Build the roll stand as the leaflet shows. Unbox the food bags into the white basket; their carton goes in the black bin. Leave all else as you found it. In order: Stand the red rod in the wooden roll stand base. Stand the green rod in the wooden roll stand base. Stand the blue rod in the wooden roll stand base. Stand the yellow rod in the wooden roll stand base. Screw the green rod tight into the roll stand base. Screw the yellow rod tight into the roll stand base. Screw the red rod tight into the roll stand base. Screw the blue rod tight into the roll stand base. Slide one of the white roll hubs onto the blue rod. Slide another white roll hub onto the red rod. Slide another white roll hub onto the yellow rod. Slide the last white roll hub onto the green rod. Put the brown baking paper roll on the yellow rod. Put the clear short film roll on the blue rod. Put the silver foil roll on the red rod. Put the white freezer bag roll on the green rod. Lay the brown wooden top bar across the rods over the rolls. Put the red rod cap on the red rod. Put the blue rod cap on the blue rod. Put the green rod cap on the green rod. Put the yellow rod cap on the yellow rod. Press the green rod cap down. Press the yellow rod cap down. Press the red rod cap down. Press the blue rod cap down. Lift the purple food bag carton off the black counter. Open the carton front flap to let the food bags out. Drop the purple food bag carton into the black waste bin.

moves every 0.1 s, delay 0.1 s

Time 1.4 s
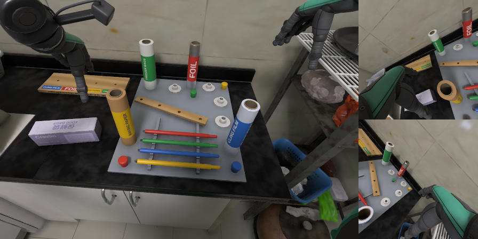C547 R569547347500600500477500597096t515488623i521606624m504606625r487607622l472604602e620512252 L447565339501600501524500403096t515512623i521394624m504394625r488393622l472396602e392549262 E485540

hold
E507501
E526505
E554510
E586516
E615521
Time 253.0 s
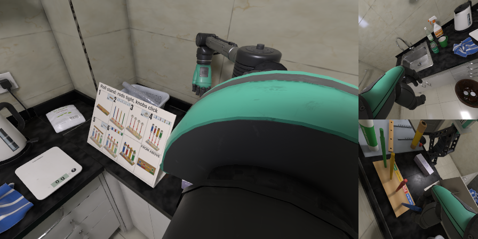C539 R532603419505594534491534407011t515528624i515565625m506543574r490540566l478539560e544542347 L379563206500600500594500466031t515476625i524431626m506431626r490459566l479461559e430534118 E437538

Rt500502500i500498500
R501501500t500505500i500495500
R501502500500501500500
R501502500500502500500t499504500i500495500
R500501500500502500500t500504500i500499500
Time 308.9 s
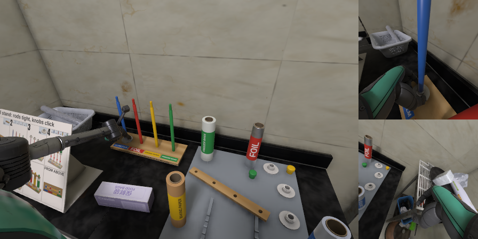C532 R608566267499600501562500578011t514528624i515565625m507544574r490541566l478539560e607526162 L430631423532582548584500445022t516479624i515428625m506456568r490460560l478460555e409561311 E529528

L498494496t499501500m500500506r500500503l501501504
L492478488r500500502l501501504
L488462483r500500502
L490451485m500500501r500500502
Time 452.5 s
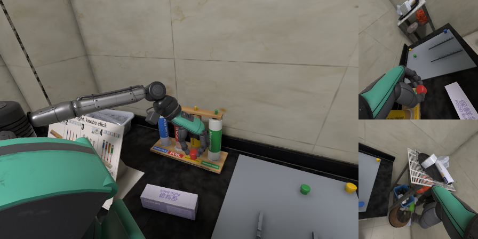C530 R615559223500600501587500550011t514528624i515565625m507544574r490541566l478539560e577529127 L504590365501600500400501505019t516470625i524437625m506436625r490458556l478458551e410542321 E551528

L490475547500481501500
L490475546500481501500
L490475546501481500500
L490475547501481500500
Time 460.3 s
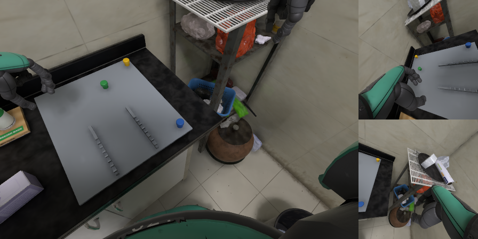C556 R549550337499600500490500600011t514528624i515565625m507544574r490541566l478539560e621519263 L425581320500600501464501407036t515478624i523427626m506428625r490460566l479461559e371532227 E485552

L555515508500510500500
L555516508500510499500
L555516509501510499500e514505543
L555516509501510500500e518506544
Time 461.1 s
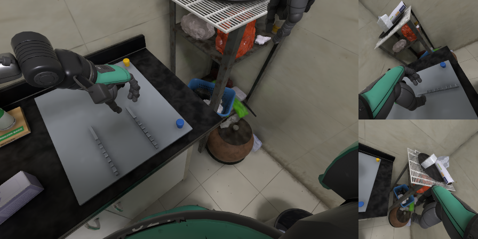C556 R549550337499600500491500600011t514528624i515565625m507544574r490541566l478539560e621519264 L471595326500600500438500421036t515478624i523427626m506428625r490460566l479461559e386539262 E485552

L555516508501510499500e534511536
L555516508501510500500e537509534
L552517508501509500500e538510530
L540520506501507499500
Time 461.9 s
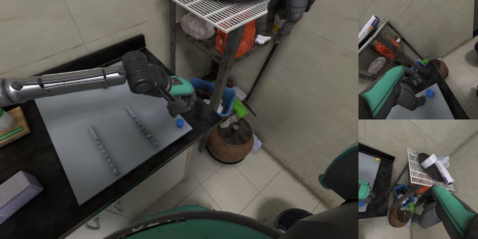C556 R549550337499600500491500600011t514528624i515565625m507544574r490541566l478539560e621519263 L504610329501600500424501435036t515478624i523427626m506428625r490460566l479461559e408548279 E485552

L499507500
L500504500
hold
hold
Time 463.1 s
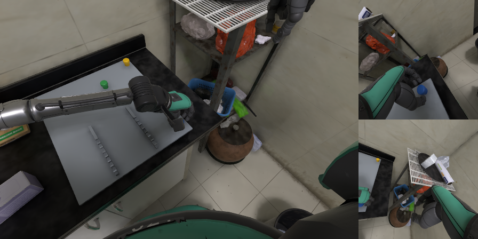C556 R549550337499600500490500600011t514528624i515565625m507544574r490541566l478539560e621519263 L503624330501600501424501436036t515478624i523427626m506428625r490460566l479461559e410555278 E485552

hold
L500502500t500497500i500503500m500503500
L500503501t500491500i500509500m500509500
Lt500497500i500504500m500503500
Lt500494499i500503499m500503499r500500499
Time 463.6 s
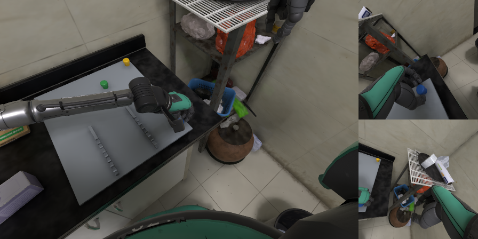C556 R549550337499600500490500600011t514528624i515565625m507544574r490541566l478539560e621519263 L503624330501600501424501436025t515473625i523433626m506433626r490460566l479461559e410555278 E485552

Lt500498500i500503500m500503500r500501500
Lt500496500i500504500m500505500r500500501
Lt500502500i500504500m500505500 E501500
Lt500497499i500500499m500501499r500499500 E515495
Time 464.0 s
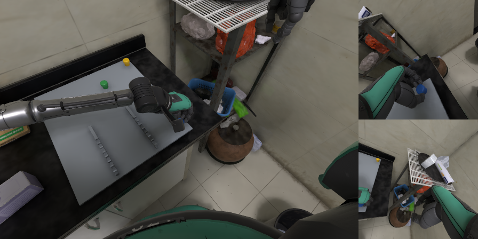C556 R549550337499600500491500600011t514528624i515565625m507544574r490541566l478539560e621519263 L503624330501600501424501436022t515472625i524436626m506436626r490460567l479461559e410555278 E485552

Lt501491498i500501499m500501499r500500497l500500499 E541485
Lt501486496i500503499m500502498l500500497 E574473
Lt501489497m500504498r500500497 E607461
Li499506499m500506498r500500497l501499497 E634452
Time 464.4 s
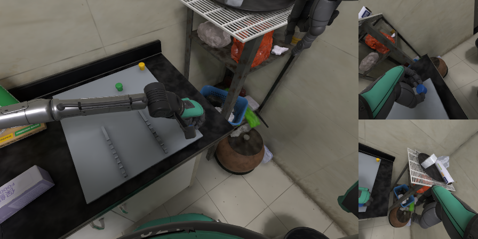C552 R573551320499600500514500599011t514528624i515565625m507544574r490541566l478539560e625521232 L527626324501600500410501455020t515469624i524435625m506435625r490460563l479461557e424557296 E499547

Lr500500497 E650446
Lr500500497l501499498 E656444
Lr500500497l500500498 E649447
E631453
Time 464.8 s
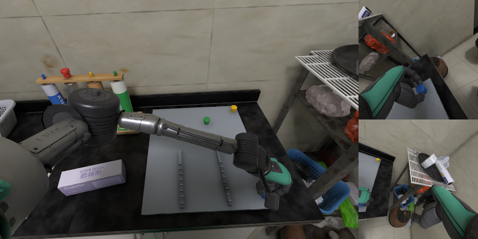C538 R611556256499600501570500572011t514528624i515565625m507544574r490541566l478539560e602526154 L577631287501600500401501516019t515470624i524435625m506436625r490460560l479460554e476562324 E535534

Lm500505498r500499497l500500498 E602464
E566476
hold
Lr499499499l500499499
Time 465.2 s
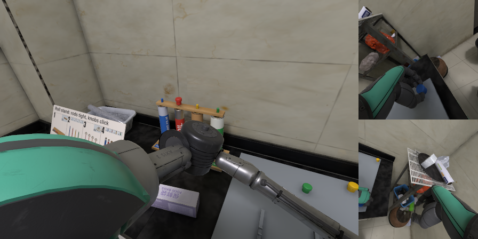C530 R614560216500600501590500544011t514528624i515565625m507544574r490541566l478539560e571529123 L592634256501600499413501549019t515470624i524436625m506436625r490459557l479460552e510565325 E554527

hold
hold
Lr500498499
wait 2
L500493500e502494501
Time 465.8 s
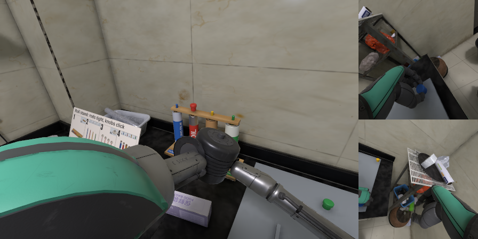C529 R614560212500600501591500542011t514528624i515565625m507544574r490541566l478539560e568529121 L592634253501600499414501551019t515470624i524436625m506436625r490457556l478459551e512565324 E556526

L499484500e501489504
L495474508500497500500e494486510
L488469519500492500500e484485518
L481470532500487500500
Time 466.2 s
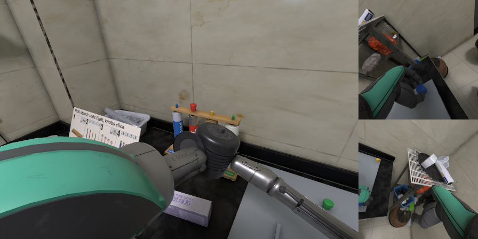C529 R614560212500600501591500542011t514528624i515565625m507544574r490541566l478539560e568529121 L590626257501600499412501547019t515470624i524436625m506436625r490457556l478459551e510560329 E556526

L476475540500484500500
L473479544500483500500
L472481546500482501500
L472482546500482501500e457487519
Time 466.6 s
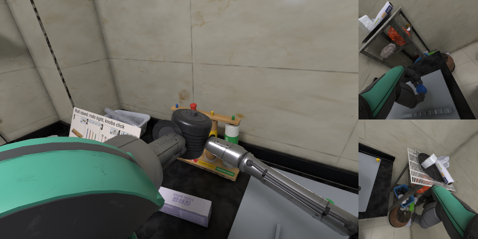C529 R614560212500600501591500542011t514528624i515565625m507544574r490541566l478539560e568529120 L580616274502600499403502525019t515470624i524436625m506436625r490457556l478459551e494556339 E556526

L473481546500482500500e456486516
L473481546500482500500e455486513
L472482546500482501500
L472482546500482501500
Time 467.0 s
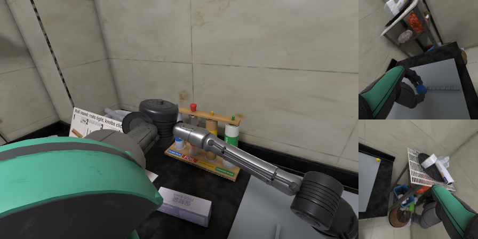C529 R614560212500600501591500542011t514528624i515565625m507544574r490541566l478539560e568529121 L571610291502600499400502502019t515470624i524436625m506436625r490457556l478459551e476551345 E556526

L472482546500481501500
L472482547500481501500
L473481546500482501500
L473481546500482501500
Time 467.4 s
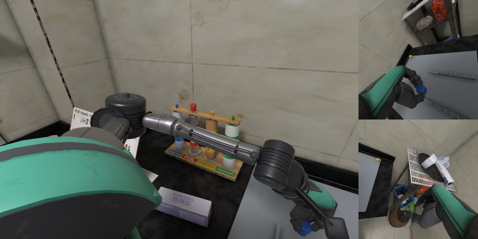C529 R614560212500600501591500542011t514528624i515565625m507544574r490541566l478539560e568529120 L558601313502600499404501473019t515470624i524436625m506436625r490457556l478459551e457547345 E556526

L473482546501482500500
L473482546501482500500
L472482545500482501500
L472481546500482501500
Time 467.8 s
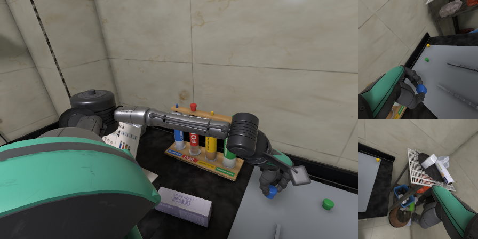C529 R614560212500600501591500542011t514528624i515565625m507544574r490541566l478539560e568529120 L549595330502600500412502452019t515470624i524436625m506436625r490457556l478459551e442543342 E556526

L473481546500482500500
L473481546500482500500
L473481546500482500500
L473482545500482501500
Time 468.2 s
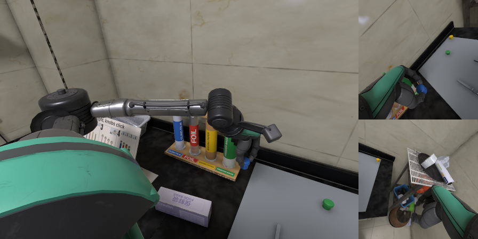C529 R614560212500600501591500542011t514528624i515565625m507544574r490541566l478539560e568529120 L537586351502600500430501429019t515470624i524436625m506436625r490457556l478459551e432541337 E556526

L472482545500482501500
L473482546501482500500
L473482546501482500500
L473481546500482501500
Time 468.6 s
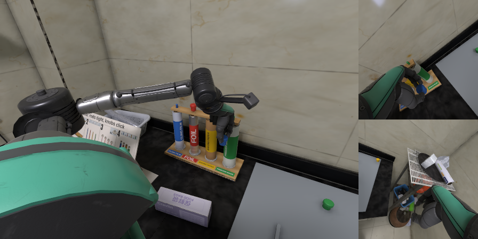C529 R614560212500600501591500542011t514528624i515565625m507544574r490541566l478539560e568529120 L526578370502600501450501413019t515470624i524436625m506436625r490457556l478459551e428539335 E556526

L472481546500482501500
L472481546500482500500
L473482545501482500500
L473482545501482500500
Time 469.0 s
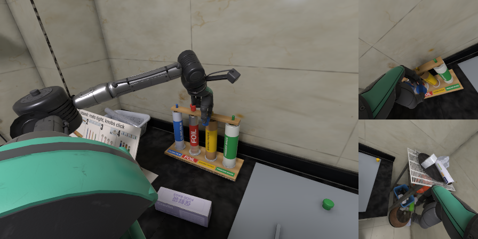C529 R614560212500600501591500542011t514528624i515565625m507544574r490541566l478539560e568529120 L514571390501600500474500403019t515470624i524436625m506436625r490457556l478459551e428539335 E556526

L473482546501481501500
L472484546500481501500
L473487547500481500500
L472491547501482500500
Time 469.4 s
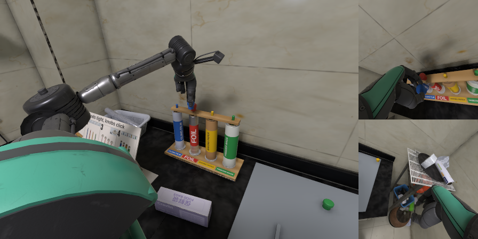C529 R614560212500600501591500542011t514528624i515565625m507544574r490541566l478539560e568529121 L505565407501600500497500400019t515470624i524436625m506436625r490457556l478459551e434539338 E556526

Re499500500 L472496547501482501500e520497509
L476502540501484501500
L483507530501488500500
L491513517501493500500
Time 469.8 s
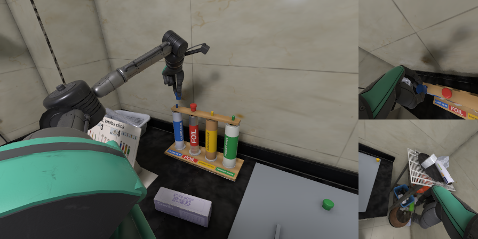C529 R614560212500600501591500542011t514528624i515565625m507544574r490541566l478539560e568529120 L494565426501600500523499403019t515470624i524436625m506436625r490457556l478459551e441538341 E556526

L497514507
L499512501
L500509499
hold
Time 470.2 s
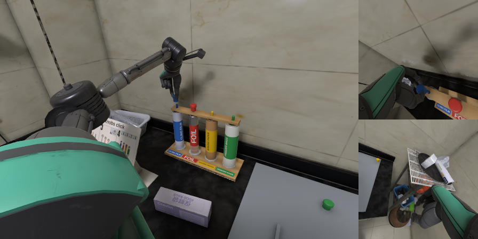C529 R614560212500600501591500542011t514528624i515565625m507544574r490541566l478539560e568529120 L493570427501600500525500403019t515470624i524436625m506436625r490457556l478459551e441539341 E556526

L501501500
hold
Lt501491498i499506498
hold
